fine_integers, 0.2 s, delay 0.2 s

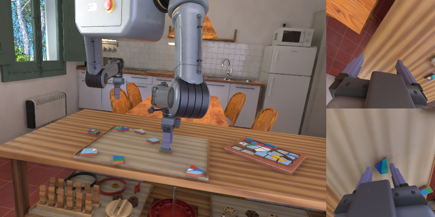R 178 -117 50, 0 0 -100, -89 -46 0, 54. L 389 495 133, 0 0 -100, -57 -82 0, 94. Base. Camera -558 -682 423, 75 62 -23, 65 -76 7
17777,-11744,5039,26820,-16299,-44,5367,38935,49456,13278,29970,-9295,15,9400,0,0,0

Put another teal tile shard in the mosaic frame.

17818,-11784,3438,26833,-16281,-26,5367,38894,49475,13277,29971,-9294,11,9400,-2,-1,4
